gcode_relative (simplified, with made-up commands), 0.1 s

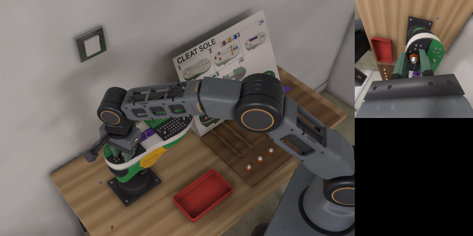R 598 182 228, 0 0 -100, 100 3 0, 27. Camera 141 633 1118, 34 -54 -77, -85 -52 -1

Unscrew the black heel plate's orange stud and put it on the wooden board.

G91 G1 X0.0 Y0.0 Z0.0 A0.0 B0.0 C-12.3 S26.7
